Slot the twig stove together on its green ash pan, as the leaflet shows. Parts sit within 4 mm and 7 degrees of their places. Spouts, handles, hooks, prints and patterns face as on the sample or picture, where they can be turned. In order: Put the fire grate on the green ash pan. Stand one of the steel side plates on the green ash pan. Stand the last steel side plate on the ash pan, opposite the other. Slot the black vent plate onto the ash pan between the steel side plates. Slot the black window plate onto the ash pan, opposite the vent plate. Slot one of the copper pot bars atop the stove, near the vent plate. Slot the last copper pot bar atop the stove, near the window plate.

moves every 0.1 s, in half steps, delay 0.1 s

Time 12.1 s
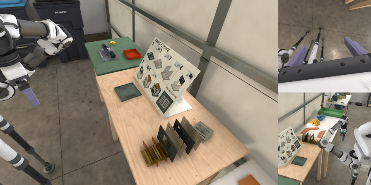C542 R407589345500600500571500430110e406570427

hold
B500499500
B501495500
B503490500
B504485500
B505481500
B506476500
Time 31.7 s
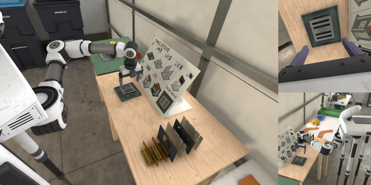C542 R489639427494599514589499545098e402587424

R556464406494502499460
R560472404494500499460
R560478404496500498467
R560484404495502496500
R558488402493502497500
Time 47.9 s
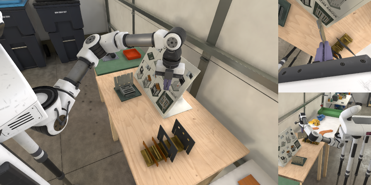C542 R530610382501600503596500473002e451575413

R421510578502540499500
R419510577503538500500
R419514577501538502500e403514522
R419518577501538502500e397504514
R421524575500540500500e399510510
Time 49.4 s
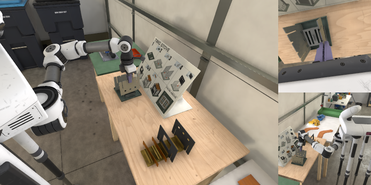C542 R488635426505600504546501411002e395592424

R500498500
hold
R498504501
R498514501498500501500
R498522501
R500522500
R500518500
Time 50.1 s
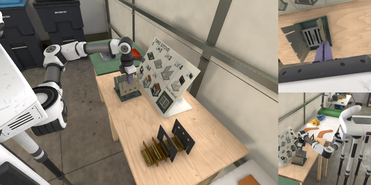C542 R488637426505600503546500411002e395593424

R500516500
R499512498
R495508496
R493504497498500501500
R498504501496500505500
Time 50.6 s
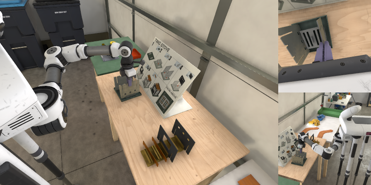C542 R488641426505600503546500411002e395595425

R503506505492502506500
R505508507490502507500
R502508506491500504524
R501504504
hold
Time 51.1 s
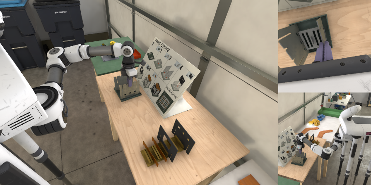C542 R488643427501600497546497411002e397597426

hold
hold
hold
hold
hold
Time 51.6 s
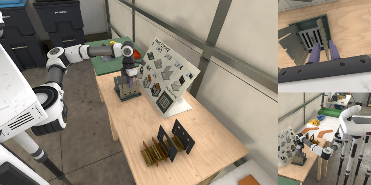C542 R488643427501600497546496411026e397597426

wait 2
R500482500
R500462497
R506432491500496500500
R513414481500490500500
R531418461502476499500
R546438441500466500500
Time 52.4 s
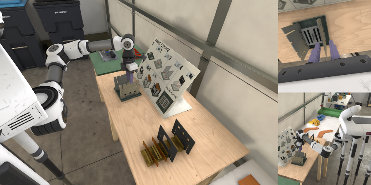C542 R489632425501600497548496413026e399591425

R556460426500460500500
R561472423500458500500
R561482420501458502500
R563486419500458500500
R563490419500458500500e576484493
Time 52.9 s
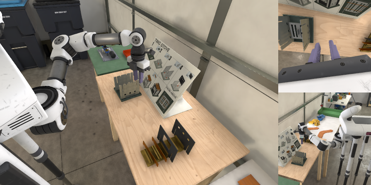C542 R502621408502600498574497433026e413579423

R562494417500458500500e579490491
R563496419500458500500e586500490
R563498419500458500500e586502486
R563498419500458500500e585494479
R563502419500458500500e588498475
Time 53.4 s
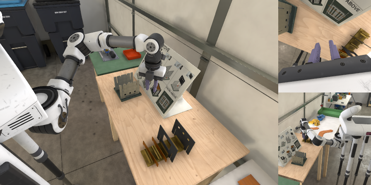C542 R518619387503600499593497464026e433576420

R562502417500458500500e591506473
R562506417500458500500
R563506419500458500500
R563506419500458500500e587508456
R561512420500458500500e587520456
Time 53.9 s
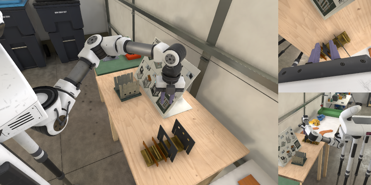C542 R534620366502600501600498500026e455575411

R561520420498458501500
R557526425500460500500
R550532433500464500500
R535538453500474500500
R520536473500486500500
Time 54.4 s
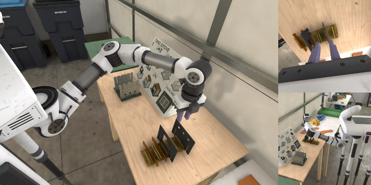C542 R548625346501600501594499535026e474578398

R509524491499494498500
hold
hold
hold
R497520500
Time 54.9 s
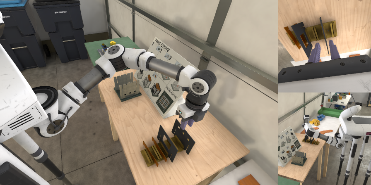C542 R551630343501600501591499541026e477580396

R497540500
R497554500
R498552501501500502500
R498538501
R500522500
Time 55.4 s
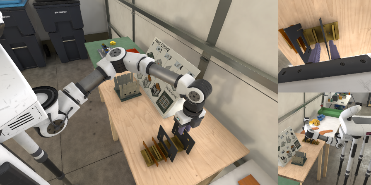C542 R550640343501600501591499541026e478584398

hold
hold
hold
R500500500500500500474
hold
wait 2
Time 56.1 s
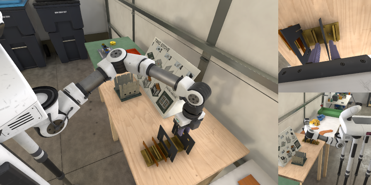C542 R550642343501600501591499541022e478585398

hold
hold
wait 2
R500486500500500500505
R500468500
R498438504
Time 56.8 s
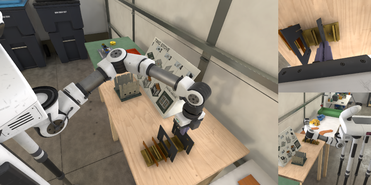C542 R550642343501600501591499541002e478584398

R493414510
R482404530
R471408550
R459424570500498500500
R451438583
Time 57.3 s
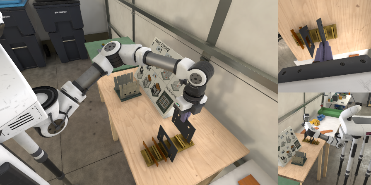C542 R547622349501600501591499541002e473576399

R445456592
R443466596500498500500
R443478599
R443482599
R441488600
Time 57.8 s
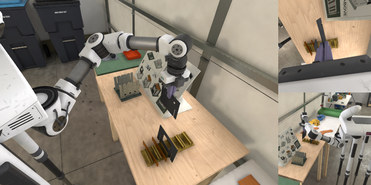C542 R534611372501600501591499542002e454573410

R441492600
R441496600500498500500
R441498600
R441500600
R441500600501498502500
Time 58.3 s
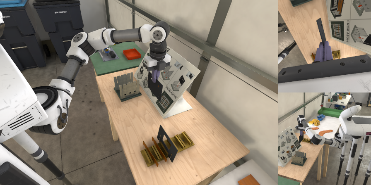C542 R519610397501600501590499543002e434576419

R443500599
R441502600500498500500
R441504600500498500500
R440504599
R445506595
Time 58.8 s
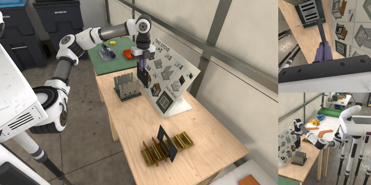C542 R505611423501600501590499544002e418580423

R449508587
R461512567
R474512543
R489508520
hold
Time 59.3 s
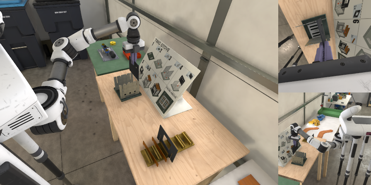C542 R494613442500600501590500545002e409584424

hold
R499498498500498500500
hold
hold
R502506499
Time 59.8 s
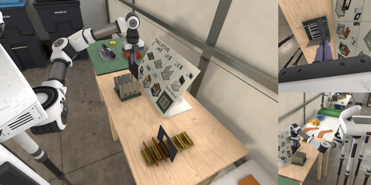C542 R493614443500600501589500545002e409584424

R500516497
R500522497e492498499
R500526500e490492497
R500534500e489490495
R502546499e490504500
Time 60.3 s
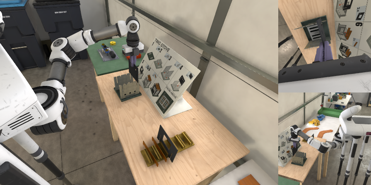C542 R493619442500600501589500545002e408584424

R500550500e490512502
R500546500e492520506
R497538500
R500532497
R500534497
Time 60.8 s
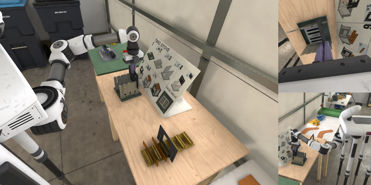C542 R493630442500600501589499545002e405587425

R502540496
R502542496
R502540499
R500530500
R500522500
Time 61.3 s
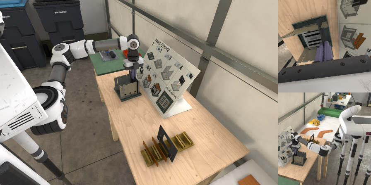C542 R493640442500600501589500545002e405592426

R500512500
R499510498500500500524
hold
R500502500
hold
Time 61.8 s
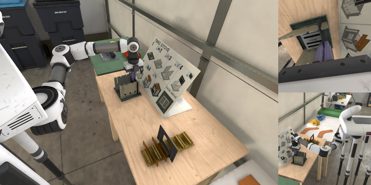C542 R493643442500600501589499545003e404594426

hold
hold
hold
hold
R500484500
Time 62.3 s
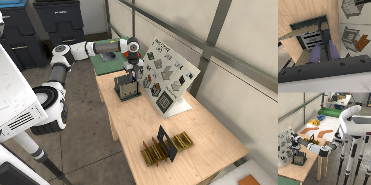C542 R494643442500600501589500545026e404594426

R500466497
R506444481
R514434458
R527442427
R535460407
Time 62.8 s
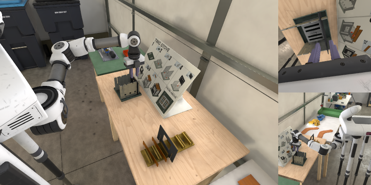C542 R495632436500600501589499545026e406589425

R538478395500502500500
R540486391
R540492391
R540494391
R539496389498502501500
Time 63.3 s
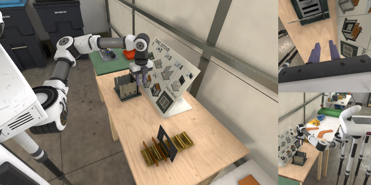C542 R505627410500600501590499544026e415582424

R540498391
R540500391
R540500391500502500500
R539500389e582500484
R540500391e589516484
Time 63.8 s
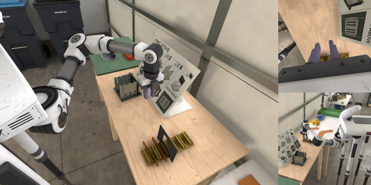C542 R515627382500600501590500543026e432578421

R540504391499502498500e589512477
R540504391
R539504389
R540504391
R539508396e592522457
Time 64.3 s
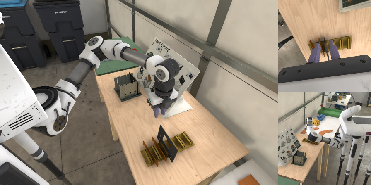C542 R525628353500600501591499542026e454578413

R534510405500502500500e586532459
R525514428e563524465
R517514454e535504473
R509510479
hold
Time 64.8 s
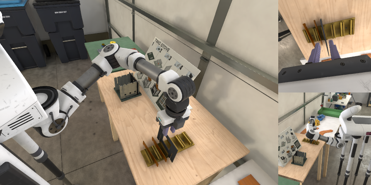C542 R532631335500600501591499541026e472581403

hold
hold
R497516500497502500500
R496536498
R496550501
R497550500
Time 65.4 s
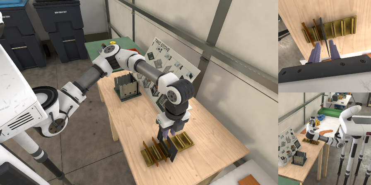C542 R531634334501600500591499541026e472583403

R500538500
R500522500
hold
R500502500
hold
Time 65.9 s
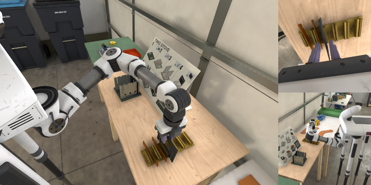C542 R531642334501600500591499541026e473587404

R500500500500500500474
hold
R500500500
hold
hold
hold
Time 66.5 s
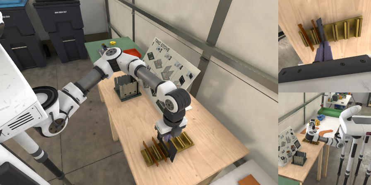C542 R531642334501600500591499541002e473587404

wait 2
R500486500500500500505
R500468500
R498440504
R494418509
R482406527
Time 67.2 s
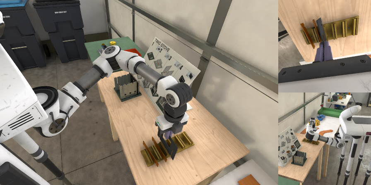C542 R531634335501600500591499541002e472584404

R469408546
R458422569500498500500
R449438580
R446456590500498500500
R443466592
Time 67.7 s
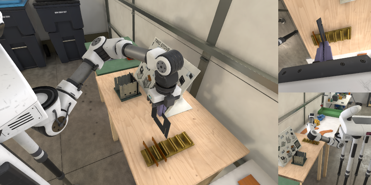C542 R522615350501600500591499542002e459576410

R440476596
R440484596500498500500
R440490599
R440494599e401510526
R439496597e396498515
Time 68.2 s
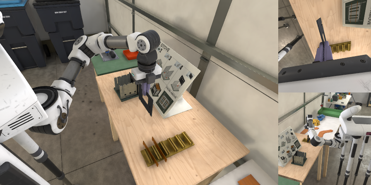C542 R507610374501600500590499543002e436580420

R439498597501498502500e400504512
R439498597e403502505
R442500598e406498498
R442502598500498500500e409498493
R440502596e411492485
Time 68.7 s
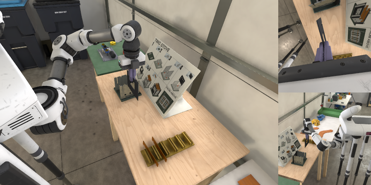C542 R492610399501600500590499543002e411580423

R439502597e420496483
R439504597e433510488
R444506594500498500500e441506485
R448510586e446492479
R459512563e461494483
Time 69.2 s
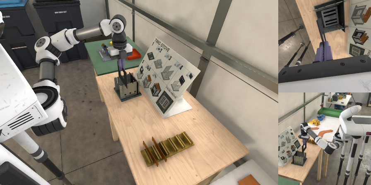C542 R477611423501600499589500545002e392581420

R474512540
R489510520
hold
hold
hold
hold
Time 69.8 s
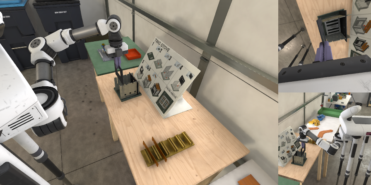C542 R472614431501600500589500545002e386582418

hold
R500498497
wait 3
R498506501501498502500
R500514503
R500522503
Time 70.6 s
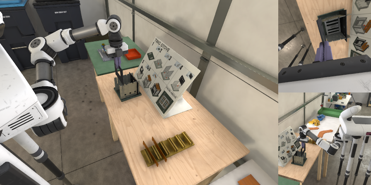C542 R472614431500600500589500545002e386581418

R500526500
R500536500
R500546500
R500550500
R498548501
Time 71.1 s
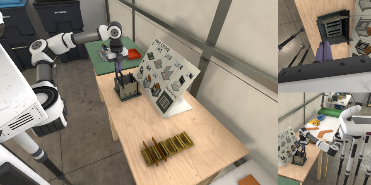C542 R473622431500600500589500546002e385585419

R500538500
R500532500
R500534500
R500540500
R500542500
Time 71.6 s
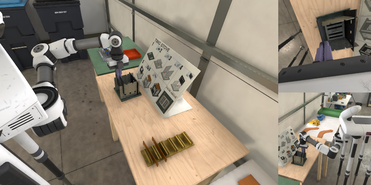C542 R472633431500600500589500546002e384590420

R500540500
R500532500
R500522500
R500512500
R500510500502500499524
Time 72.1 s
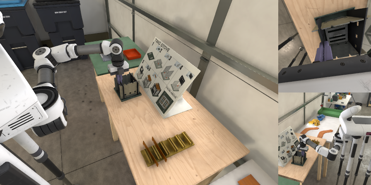C542 R472642431500600500589500546002e383595421

hold
R500502500500500500500
hold
hold
hold
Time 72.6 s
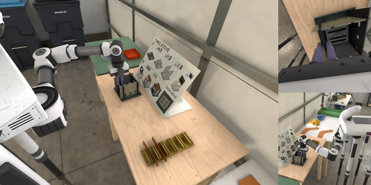C542 R472643431500600501589500546020e383596421

hold
hold
R500482500
R502464496
R513448476
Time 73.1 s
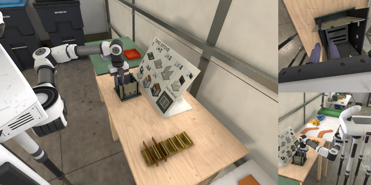C542 R472641431500600501589500546026e383595421

R526446450
R541456422
R551474405500500500488
R557488396
R557494394
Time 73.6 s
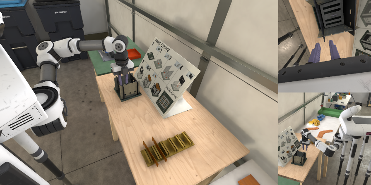C542 R481631415500600501589499545026e390587421

R555496395
R555496395
R555498395500502500500
R557500394e598488504
R557502394e608506504
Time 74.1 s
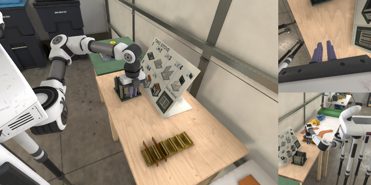C542 R495630388500600501589499545014e409580423

R557502394e607500495
R557506396e608492483
R557508396e617512481
R555514395e619520475
R557520396
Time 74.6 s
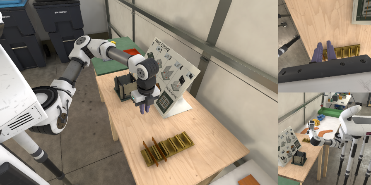C542 R509632361500600501589499545014e438580420

R555528398
R553538401499502498500
R546556416
R536568433
R523564459
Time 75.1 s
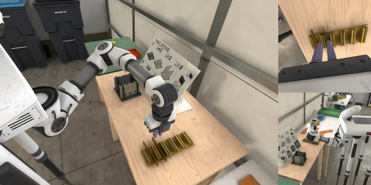C542 R522642337500600501590499544014e464582409

R511548480
R502526496
R500510500
hold
hold
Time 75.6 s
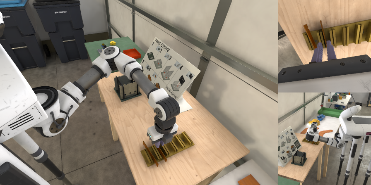C542 R524650333501600501590499544014e470586406

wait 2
R500518500
R501536502
R500542503
R498532501
R499520498
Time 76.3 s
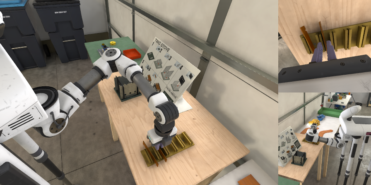C542 R524656333501600501590499544014e471588406

R500514500
R500508500
hold
hold
R500500500500500500486
hold
